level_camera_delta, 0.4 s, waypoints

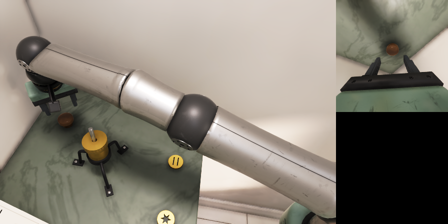R -298 544 493, -12 97 22, -87 0 -49, 66. Camera 1492, 2 75 66, 100 -2 0

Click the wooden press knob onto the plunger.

R495567503500488501500
